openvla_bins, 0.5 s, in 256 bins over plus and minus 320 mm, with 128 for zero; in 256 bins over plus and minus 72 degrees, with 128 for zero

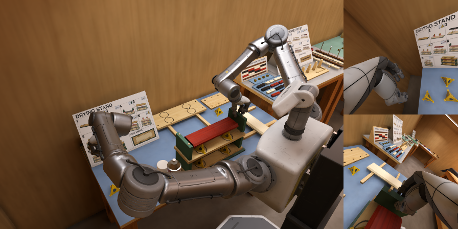R 353 -3 1378, 1 78 63, 85 -34 41, 12, tips 16 36 134, 25 64 135, 7 64 135, -11 47 60. L -283 166 1087, 1 78 62, 96 18 -24, 39, tips 14 -23 134, 26 -78 135, 7 -79 135, -10 -43 71. Base. Camera 1085, -1 -78 -62

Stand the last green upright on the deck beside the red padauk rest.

128 132 131 128 128 128 1 128 128 128 128 128 128 128 128 128 128 128 128 128 128 128 128 128 128 96 128 128 128 128 128 128 128 128 128 128 128 128 128 128 128
